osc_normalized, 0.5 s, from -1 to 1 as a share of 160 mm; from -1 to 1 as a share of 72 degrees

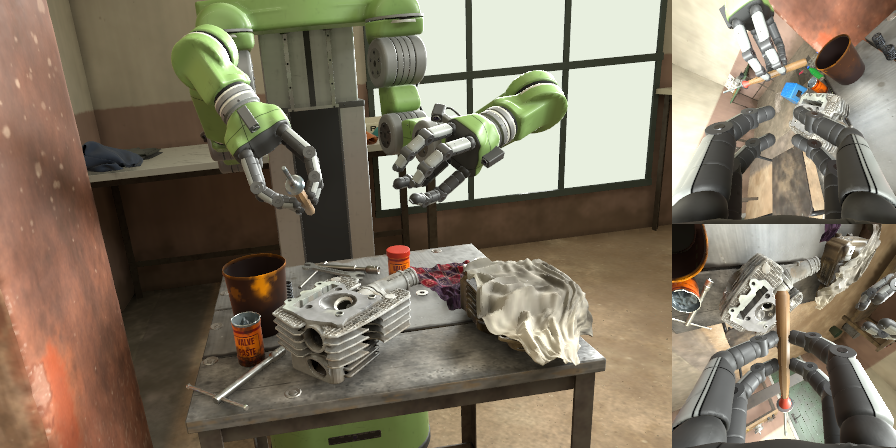R 654 -77 231, 45 45 -77, -10 89 45, 7, tips 18 -12 146, 18 11 145, -18 11 146, -18 -12 145. L 638 77 234, 31 -89 -33, -59 9 -80, 20, tips 19 18 147, 18 -18 146, -18 -18 147, -18 18 147. Base. Camera 1329 -97 398, -95 9 -29, 12 99 -9

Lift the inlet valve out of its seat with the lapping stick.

[0.070, 0.023, -0.062, -0.196, -0.203, 0.555, 1.00, 0.000, 0.000, 0.000, 0.000, 0.000, 0.000, 0.000, 0.000, 0.000, 0.000, 0.000, 0.000, 0.002, 0.057, 0.310, 0.228, -0.340, -0.194, 0.69, 0.000, 0.000, 0.000, 0.000, 0.000, 0.000, 0.000, 0.000, 0.000, 0.000, 0.000, 0.000, 0.000, 0.000, 0.000]
